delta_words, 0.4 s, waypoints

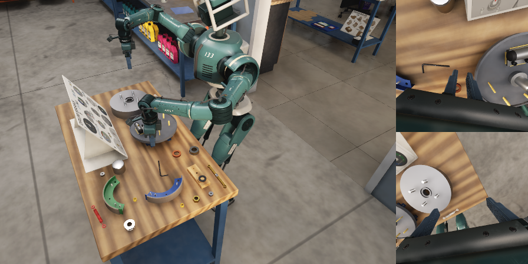R -382 741 1424, 1 100 0, -19 0 98, 110. L -197 855 894, 0 100 1, -7 -1 100, 21. Base. Camera 947, 0 67 75, 100 -1 0

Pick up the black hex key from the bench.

R right 0 L right 13 down 11 near 35 cw 34 B500500500
